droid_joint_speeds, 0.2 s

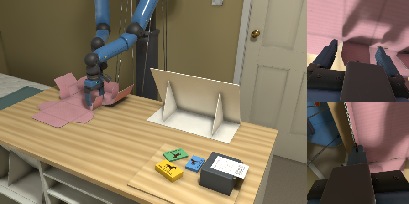R joints -33 2 93 0 -95 -56, 388 -17 68, 1 0 -100, 100 -2 1, 2. L joints -12 29 51 0 -80 -79, 581 109 48, 0 0 -100, -100 2 0, 90. Torso joints 798. Base. Camera 1669 1102 737, -78 -45 -44, -51 86 0

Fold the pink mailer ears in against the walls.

[0.03, -0.01, 0.01, 0.01, 0.01, -0.03, 1.00, 0.11, -0.23, 0.39, -0.01, -0.17, -0.11, 0.04, -0.001, 0.000, 0.000, 0.00]
